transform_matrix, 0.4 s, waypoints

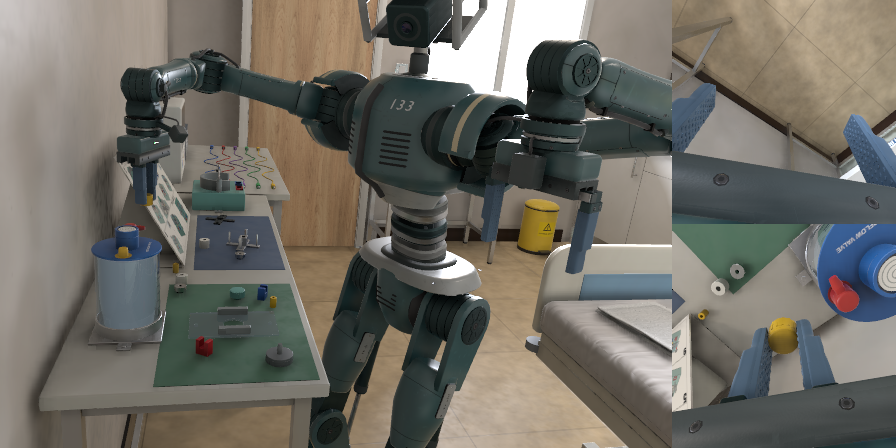R 498 -227 230, -1 0 -100, 78 63 -1, 23. L 279 472 328, 1 1 -100, -1 100 1, 110. Base. Camera 879 849 544, -59 -75 -30, -80 60 8
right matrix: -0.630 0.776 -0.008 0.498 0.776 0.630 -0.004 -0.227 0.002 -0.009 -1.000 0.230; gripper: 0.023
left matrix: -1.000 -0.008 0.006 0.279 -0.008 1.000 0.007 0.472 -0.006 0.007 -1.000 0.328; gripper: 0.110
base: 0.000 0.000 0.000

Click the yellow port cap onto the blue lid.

right matrix: -0.236 0.972 -0.007 0.566 0.972 0.236 -0.006 -0.131 -0.004 -0.008 -1.000 0.243; gripper: 0.001
left matrix: -1.000 -0.008 0.005 0.279 -0.008 1.000 0.006 0.472 -0.006 0.006 -1.000 0.328
